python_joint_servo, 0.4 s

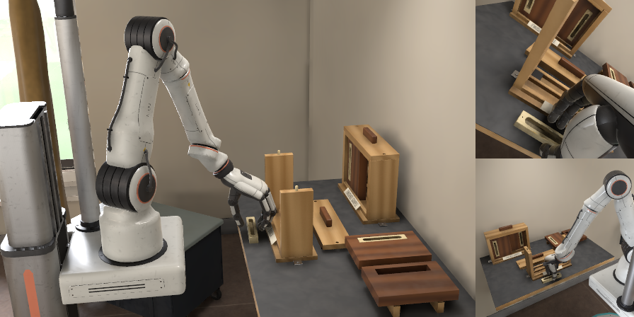R joints -55 17 137 -92 35 126, 396 314 41, -1 2 -100, 100 -6 -1, 40, tips 21 36 176, 30 97 178, 6 97 178, -18 98 172, -39 101 155. Torso joints 516. Base. Camera 198 -1357 880, 9 93 -35, 99 -11 -3
arm.servo_j([-0.962, 0.292, 2.390, -1.601, 0.605, 2.195])
arm.gripper.move(0.040)
arm.move_thumb(0.021, 0.036, 0.176)
arm.move_index(0.030, 0.097, 0.178)
arm.move_middle(0.006, 0.097, 0.178)
arm.move_ring(-0.018, 0.098, 0.172)
arm.move_little(-0.039, 0.101, 0.155)
torso.move(0.516)
base.move(0.000, 0.000, 0.000)

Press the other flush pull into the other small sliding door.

arm.servo_j([-0.965, 0.327, 2.394, -1.670, 0.601, 2.280])
